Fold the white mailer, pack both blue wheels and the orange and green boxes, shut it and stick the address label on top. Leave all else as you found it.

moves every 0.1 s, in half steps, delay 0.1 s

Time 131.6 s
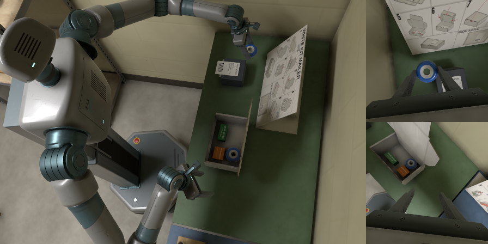C568 R471821301537593508542491410082e400784229 L525839460526596495476501403070e427768491

L457498364
L457498364
L457498364e516530457
L456498365
L459498365
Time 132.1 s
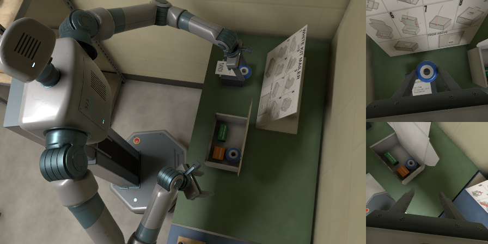C568 R471821301537593508542491410082e400784229 L515839431526596494476501403070e428775484

L462498364
L467498364
L473496363
L478496362
L481496361
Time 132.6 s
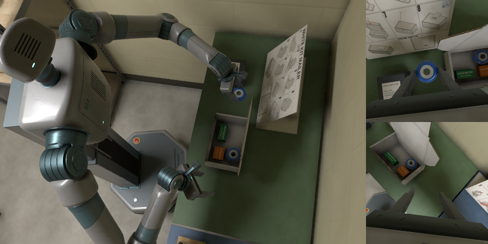C568 R471821301537593508542491410082e400784229 L509839402525597494476500403070e434782468

L484498361
L484500361e537520396
L487512367e530518399
L486536379e518520402
L489568409
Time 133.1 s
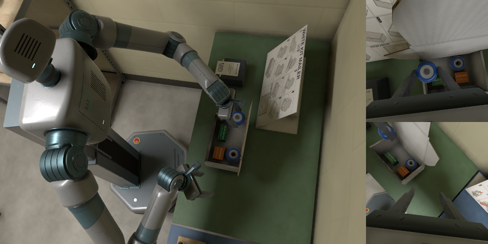C568 R471821301537593508542491410082e400784229 L505841373525597494476501403070e440787446

L492600445
L495610479
L495598497
L498570503
L497546505498500499500
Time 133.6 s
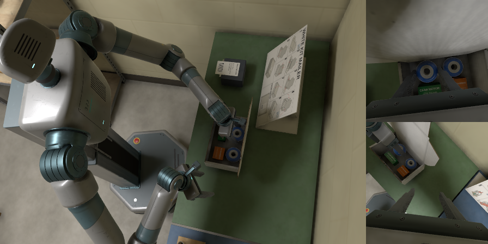C568 R471821301537593508542491410082e400784229 L504860366525597494476500403070e436792438

L498526503
hold
hold
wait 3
L498498503
L498498506
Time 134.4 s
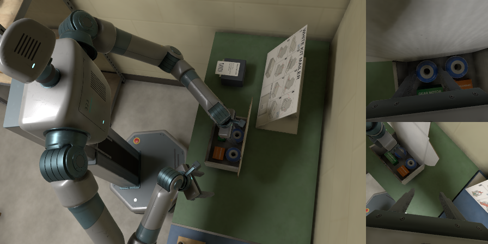C568 R471821301537593508542491410082e400784229 L504865366525597494476500403070e435794437

hold
hold
hold
R516496499499480504468 L499498502500500500514
R532496496499458509500 L499498502500500500512
